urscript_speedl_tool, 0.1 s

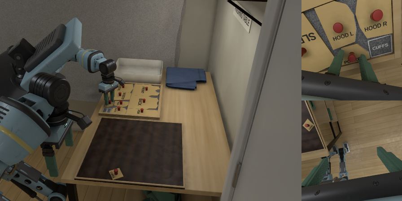R -228 513 564, 0 100 0, -7 0 -100, 110. L -209 779 1317, 0 100 -1, -57 -1 -82, 35. Base. Camera 809, 2 50 86, 100 -3 0

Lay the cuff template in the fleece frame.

speedl(in_tool([0.000, 0.000, 0.000, 0.00, 0.00, 0.00]), a=5) # right
rq_move(0) # right
speedl(in_tool([0.000, 0.003, -0.019, 0.00, 0.00, 0.00]), a=5) # left
rq_move(173) # left
set_base([0.000, 0.000, 0.00])
